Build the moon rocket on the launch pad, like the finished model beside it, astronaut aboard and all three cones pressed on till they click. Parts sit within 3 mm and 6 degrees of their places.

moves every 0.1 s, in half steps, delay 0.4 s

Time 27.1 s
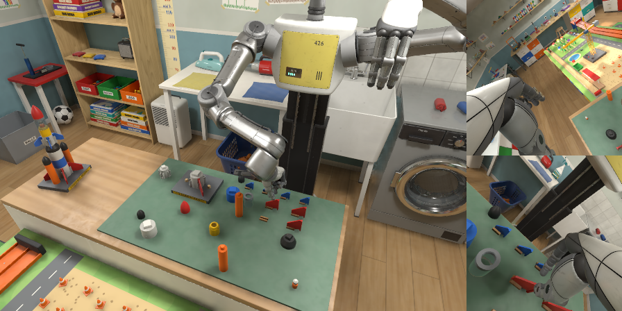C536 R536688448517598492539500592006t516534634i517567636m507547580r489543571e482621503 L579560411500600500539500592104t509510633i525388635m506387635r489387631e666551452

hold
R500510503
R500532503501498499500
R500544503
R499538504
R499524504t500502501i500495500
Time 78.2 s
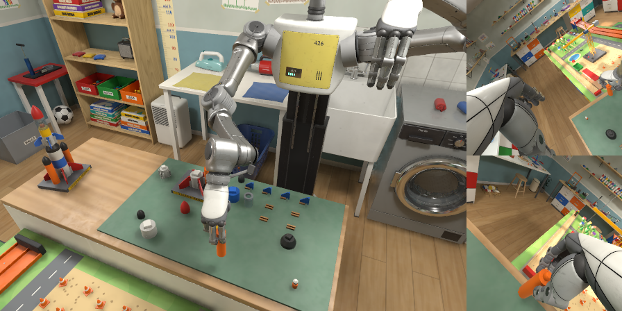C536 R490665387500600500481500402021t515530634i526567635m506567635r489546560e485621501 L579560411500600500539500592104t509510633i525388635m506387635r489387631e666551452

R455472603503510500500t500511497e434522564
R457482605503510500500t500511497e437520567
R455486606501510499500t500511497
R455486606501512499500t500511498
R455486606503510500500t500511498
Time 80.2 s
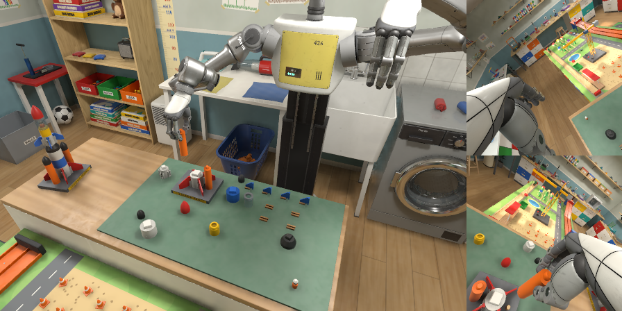C536 R451646481500600499446500416021t515530634i526567635m506567635r489546560e441637578 L579560411500600500539500592104t509510633i525388635m507387635r489387631e666552452

R503558503t499511497i498493498
R500530503t499511497
Rt499511497
R501500501t499511497
Rt499511497
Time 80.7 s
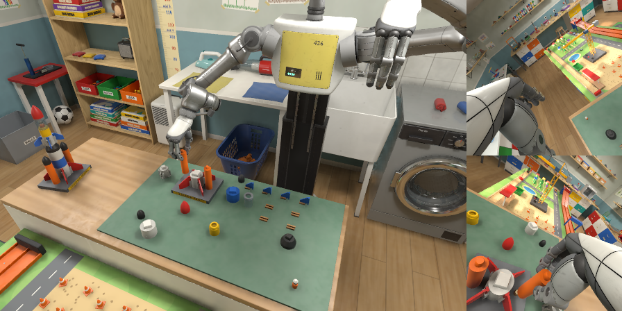C536 R450671484500600500439501421021t515530634i526567635m506567635r489546560e449648588 L579560411500600500539500592104t509510633i525388635m507387635r489387631e666552452

Rt499511497
Rt498511497
R503498500t498511497
R504498498t498511497
Rt498511497
Rt498511497
Rt498511497
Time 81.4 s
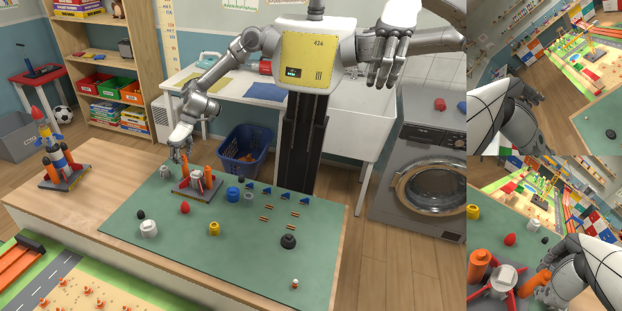C536 R450675484500600500439500421021t515530634i525567635m506567635r489546560e450650589 L579560411500600500539500592104t509510633i525388635m506387635r489387631e666552452

Rt498511497
R500498500t498511497
R501504496497500500500t498511497
R503510494t498511497
R503510497t498511497
R500508500t498511497
R501508501t497511497
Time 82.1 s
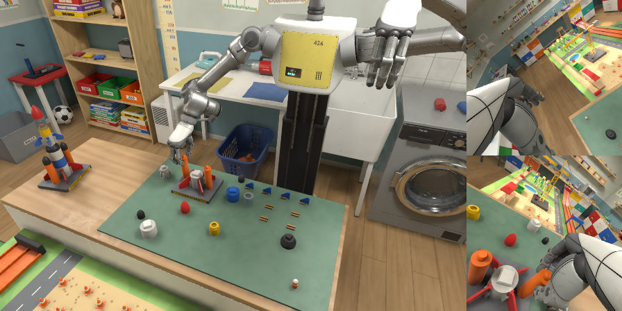C536 R450675484500600500439500421021t515530634i525567635m506567635r489546560e450650588 L579560411500600500539500592104t509510633i525388635m507387635r489387631e666552452

R501510501t497511497
R501508501t497511497
R501508501t497511497
Rt497511497
Rt497511497
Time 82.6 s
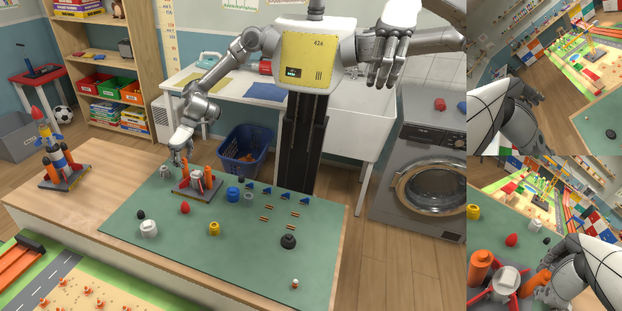C536 R450678483500600499439499421021t515530634i525567635m506567635r489546560e452652588 L579560411500600500539500592104t509510633i525388635m507387635r489387631e666552452

Rt497511497
Rt497511497
Rt498508499i499495499m500497499
Rt499502500i500499500m500499500
Rt500500499i500501500m500501500
Rt500500499
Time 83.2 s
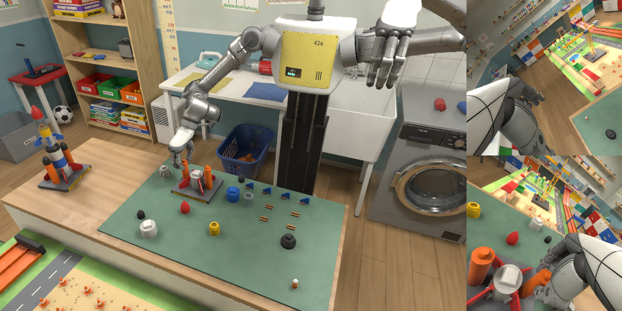C536 R450680483500600499439499421021t515530634i525567635m506567635r489546560e452652589 L579560411500600500539500592104t509510633i525388635m507387635r489387631e666552452

Rt500499500i500501500m500501500
Rt500499500i500501500m500501500
Rt499497500i500503500m500503500
Rt499495500i500508500m500508500r500499504
Rr500497507
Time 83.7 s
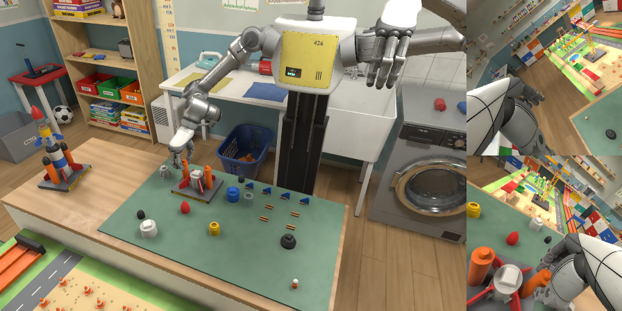C536 R450680483500600499439499421024t515528634i526568636m506569636r489546560e452652589 L579560411500600500539500592104t509510633i525388635m507387635r489387631e666552452

Rt500498501r500497507
Rt500501500r500499506
Rr500500504
R501496501r500500503
R501486501r500500502
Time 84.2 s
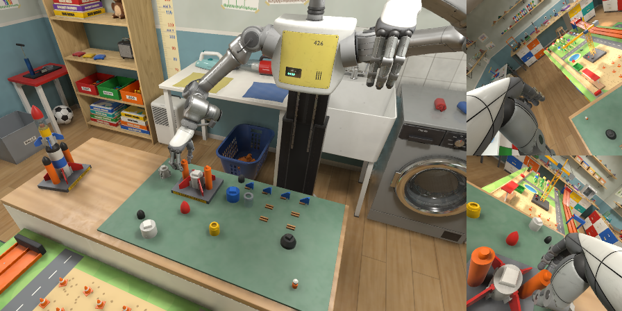C536 R450680483500600499439499421037t514523634i526576636m506576636r489544565e452652589 L579560411500600500539500592104t509510633i525388635m507387635r489387631e666552452

R501472501
R502462504
R508456500t500498500i500502499m500502499e484482485
R534456488500496500500t499495500i500505499m500505499
R566462474500490500500t499492500i500509500m500508500
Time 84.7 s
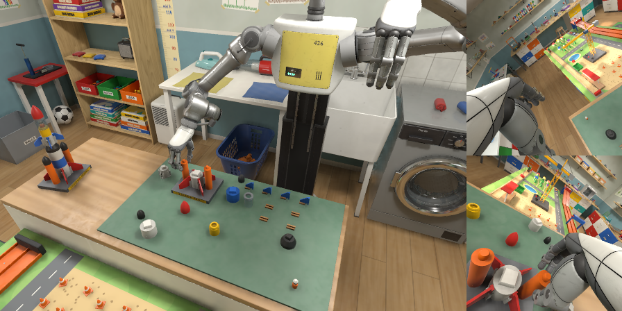C536 R450678482500600499439499421036t514525634i526577636m506577636r489543571e452652588 L579560411500600500539500592104t509510633i525388635m507387635r489387631e666552452

R589480463500484500500t498490500i500510500m500510500
R602496458500482500500t498491500i500509500m500509500
R606510457500482500500
R606516457500482500500
R603524457500482500500
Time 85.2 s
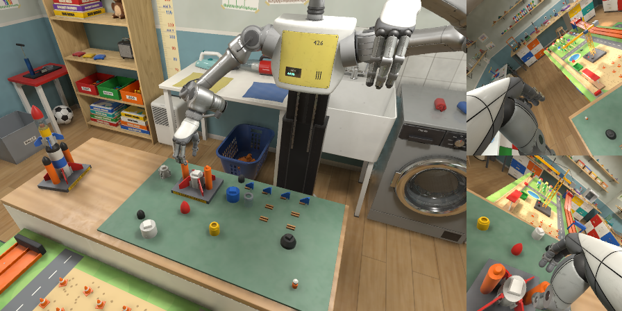C536 R459669479500600499443499418049t513519634i526584635m506583635r489544571e450650582 L579560411500600500539500592104t509510633i525388635m507387635r489387631e666551452

R599532461501482499500t500499500e538520445
R588550465501482499500e535520459
R571562471499484499500
R546566483499490499500
R521554495499494499500
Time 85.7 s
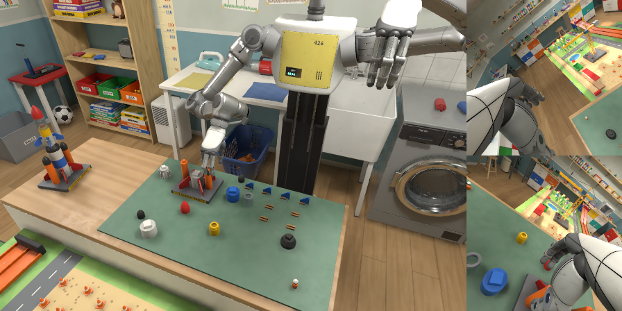C536 R485673467499600499456499410063t512511634i526591635m507591635r489544571e459656566 L579560411500600500539500592104t509510633i525388635m507387635r489387631e666551452

R504530501
R500510503
hold
hold
hold
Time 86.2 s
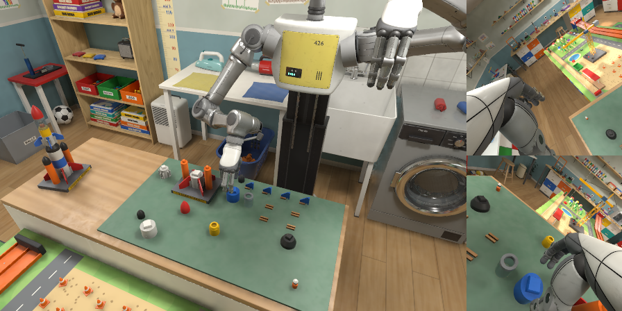C536 R498687462500600500466500406064t512511634i526591635m507591635r489544571e467661561 L579560411500600500539500592104t509510633i525388635m507387635r489387631e666551452

hold
R497498503
R497500503
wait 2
R500502503
R500520503
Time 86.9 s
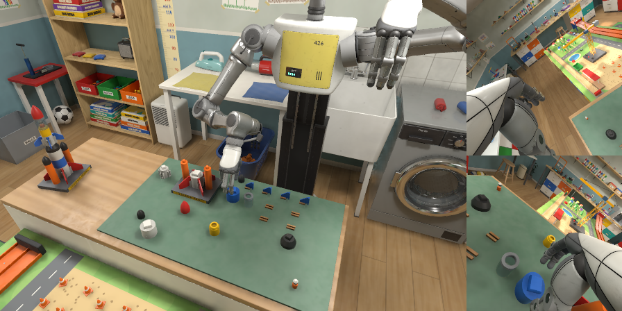C536 R498688462500600499466499406064t512511634i526591635m507591635r489544571e467662562 L579560411500600500539500592104t509510633i525388635m507387635r489387631e666552452

R500540503503500500500
R500542503
R500532503t500502500i500498500m500499500
R500522503t501505500i500495500m500495500
R500514503i500495500
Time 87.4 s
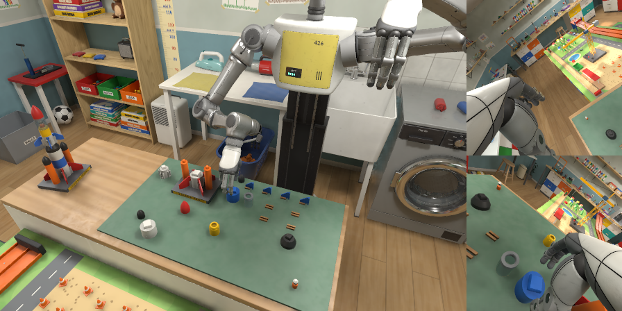C536 R498690462500600499466499406064t512511634i526591635m507591635r489544571e467662563 L579560411500600500539500592104t509510633i525388635m507387635r489387631e666552452

R499508501t501504500i500495500m500495500
Rt501504500i500495500m500495500
Rt501504500i500495500
Rt501504500i500495500m500496500
Rt500499500i500501500m500496500
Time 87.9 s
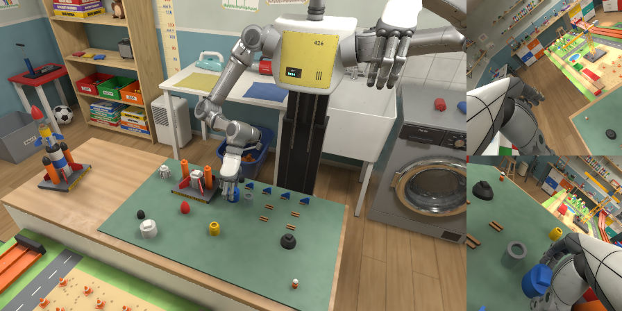C536 R498698462500600501466501406056t513514634i526586635m506587635r489544571e469664565 L579560411500600500539500592104t509510633i525388635m507387635r489387631e666552452

Ri500501500m500496500
Rt500501500i500499500m500501500
Rt501507500i499496500m500499500r500500499
Rt501512498i499495499m500497499r500500497
Rt501513498i499494499m500495499
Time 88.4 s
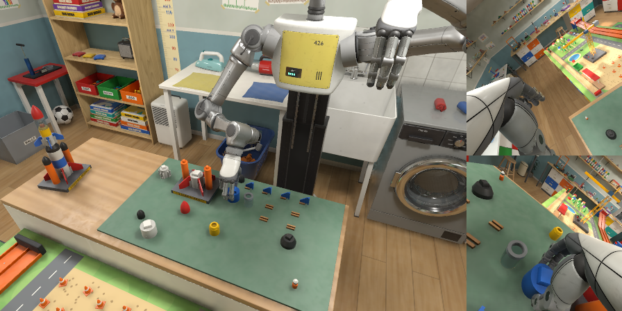C536 R498698462500600501466501406048t513517634i526582635m506581635r489544571e469664565 L579560411500600500539500592104t509510633i525388635m507387635r489387631e666552452

R501496501t500511498r500500497
R501484501t500511498i500492499m500494498r500500497
R500468503t500511498r500500497e488488486
R500444503500502500500t500511499r500500497e484482479
R500422503t500512499i499494499m500495499r500501497
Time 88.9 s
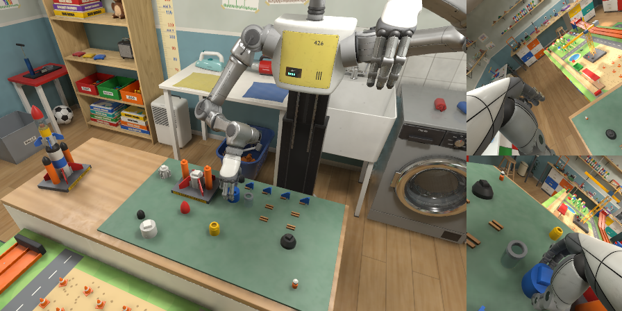C536 R498698462500600501466501406045t513519634i525581635m506580635r489544568e469664565 L579560411500600500539500592104t509510633i525388635m507387635r489387631e666552452

R500402503500504500500t500512498r500501497
R500392503500504500500t500512498r500501497
R501384501500506500500t500512498r500501498
R501384501500506500500t500512498e489464435
R500386500500506500500t500512498r500502499
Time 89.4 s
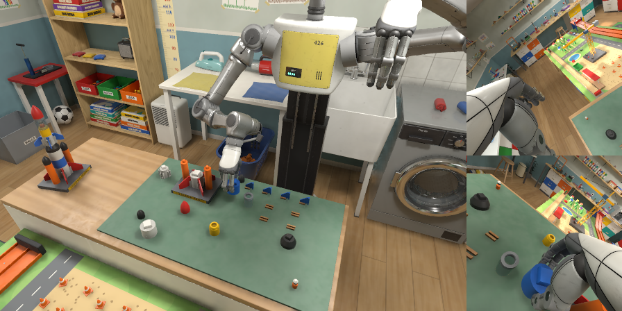C536 R498686462500600500465500406045t513519634i526580635m507580635r489544564e467661561 L579560411500600500539500592104t509510633i525388635m506387635r489387631e666551452

R499386499503504500500t500512498e489452430
R500384494503504500500t500512498e471424426
R500384492500506500500t500511498e448394430
R498384496500506500500t500511498e437376441
R496384504500506500500t500512498e442372451
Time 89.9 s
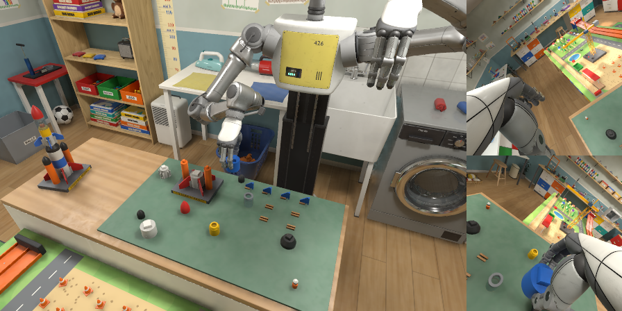C536 R498657462500600500460500408045t513519634i526581635m507580635r489546561e464654548 L579560411500600500539500592104t509510633i525388635m506387635r489387631e666552452

R489386512t500512499e444368469
R482390519500504500500t500512499e443368491
R465392525500506500500t500512498e438362516
R450402533501506499500t500512498e435362546
R433414536501504499500t500512498e435366576
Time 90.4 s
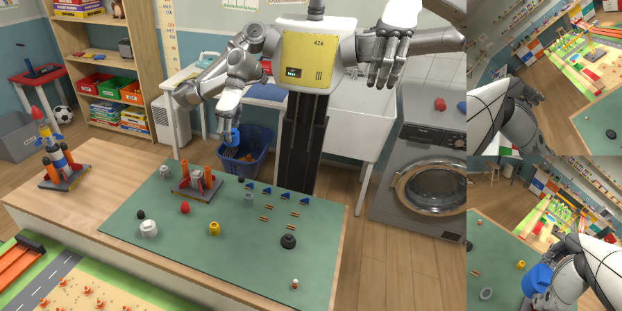C536 R497628461500600500456500410045t513519634i526581635m507580635r489547560e452629533 L579560411500600500539500592104t509510633i525388635m507387635r489387631e666551452

R422428539499504499500t500511498e441374598
R412444544499506499500t500511498e451402613
R408462546500506500500t500512498
R411502543500506500500t500512498
R421542535500506500500t500512498
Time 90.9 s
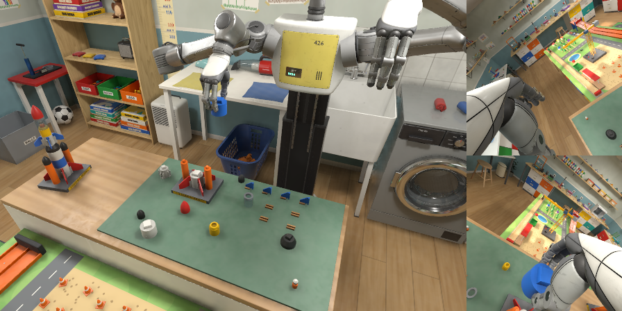C536 R486604468500600501452500412045t513519634i526581635m507580635r489547560e437594539 L579560411500600500539500592104t509510633i525388635m507387635r489387631e666551452

R444576519500506500500t499512498
R468598502500506500500t499511498
R486610492t499511498
R493610488500504500500t499511498e506578497
R498610490499506501500t499512499e508578494
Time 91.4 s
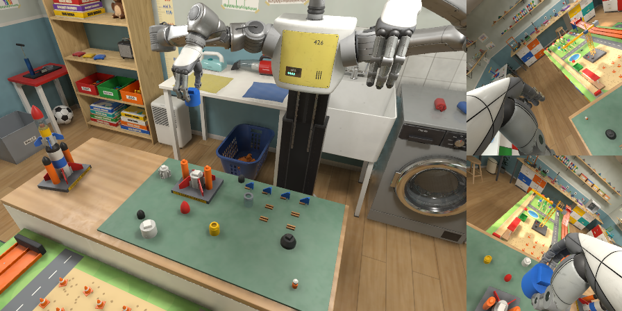C536 R464604477500600500447500415045t513519634i526581635m507580635r489547560e428581567 L579560411500600500539500592104t509510633i525388635m506387635r489387631e666551452

R500610497499506501500t499512499e510576501
R504608504499506501500t499512498e510568507
R507610510500506500500t499512498
R510610515500506500500t499512498
R512608519500506500500t499511498
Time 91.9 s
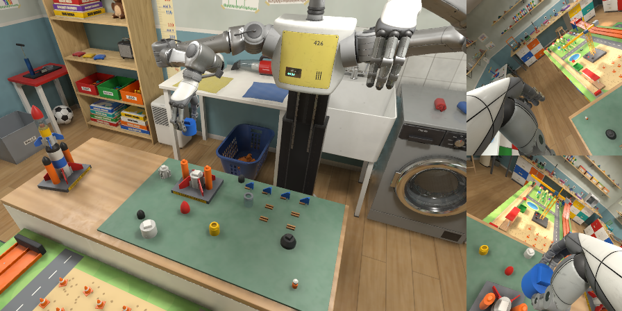C536 R460632475500600501443501418045t513519634i526581635m507580635r489547560e428597572 L579560411500600500539500592104t509510633i525388635m507387635r489387631e666552452

R510604515t499511498
R504598507499504501500t499512498
R503576503t499512498
R501552501t499512498e511526500
R501524501t499512498
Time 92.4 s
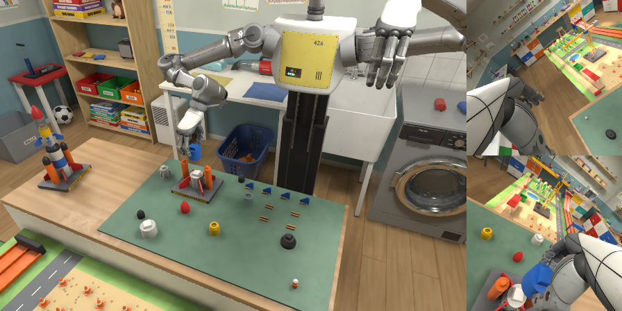C536 R462661478501600501439501421045t513519634i526581635m507580635r489547560e431615575 L579560411500600500539500592104t509510633i525388635m507387635r489387631e666552452

Rt499512498
Rt499511498
Rt499511498
Rt499512498
Rt499512498
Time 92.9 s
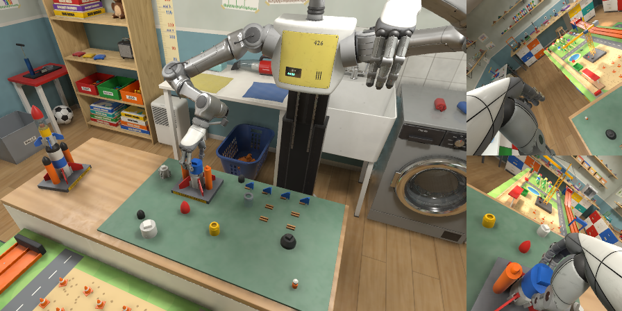C536 R462676478500600500438500421045t513519634i526581635m507580635r489547560e434624577 L579560411500600500539500592104t509510633i525388635m506387635r489387631e666551452

Rt499512498
R503496500t499512498
Rt499511498
Rt499511498
Rt499511498
Rt499512499
R500502503500502500500t499512499
R499506504500504500500t498512498
R499510504t498512498
R499510501t498512498
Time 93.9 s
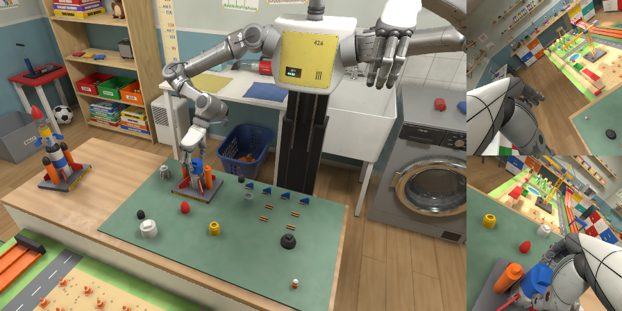C536 R462676478500600500438500421045t513519634i526581635m507580635r489547560e435624577 L579560411500600500539500592104t509510633i525388635m507387635r489387631e666551452

R500508500t498511498
R501508501t498511498
R503508503t498511498
R501508501t498512498
R500508503t498511498
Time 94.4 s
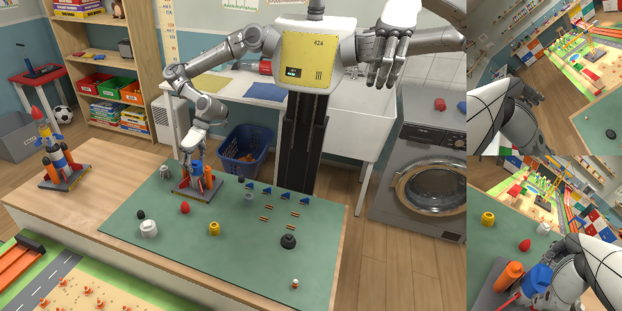C536 R462678478500600500437500422045t513519634i526581635m507580635r489547560e435626577 L579560411500600500539500592104t509510633i525388635m506387635r489387631e666551452

Rt498511498
Rt498511498
R503498503t498511498
Rt498511498
Rt499506500i500497500m500497500
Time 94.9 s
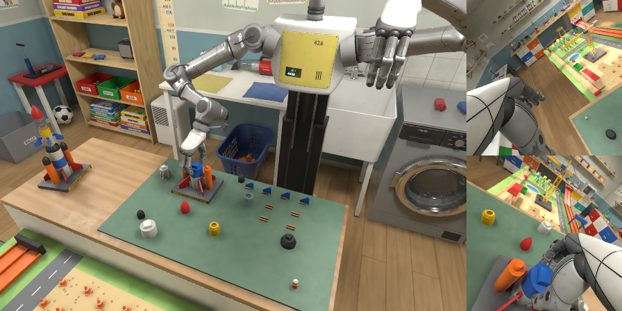C536 R462680478500600500437500422045t513519634i526581635m507580635r489547560e436627578 L579560411500600500539500592104t509510633i525388635m507387635r489387631e666551452

Rt500499500i500499500m500499500
Ri500501500m500501500
Rt500499500
Rt500499500i500501500m500501500
Ri500501500m500501500
Rt499496500i500505500m500505500
Rt499495500i500506500m500508500r500498505
Rm500506500
Rr500499506
Rr500499506
Ri499500500
